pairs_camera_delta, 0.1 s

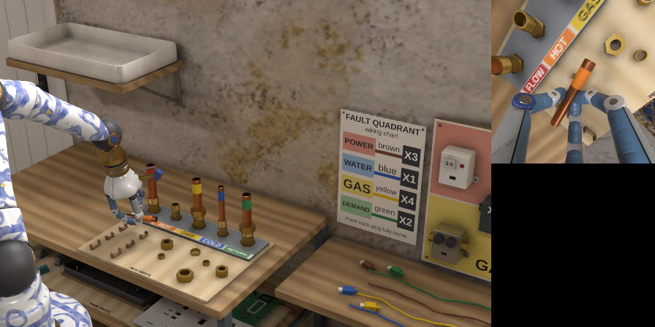R -278 139 1843, 17 82 55, -39 57 -72, 7, tips 0 -19 146, 8 5 143, -2 5 144. Base. Camera 994, -2 -90 -44

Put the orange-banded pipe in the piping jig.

position x=+32 y=-23 z=+12 rotation rx=+5.2 ry=-5.5 rz=-14.3 grip=-1 thumb thumb_x=+0 thumb_y=+20 thumb_z=-10 index index_x=-18 index_y=-11 index_z=-13 middle middle_x=+19 middle_y=-16 middle_z=-18 | base forward=+0 left=+0 turn_left=+0.0
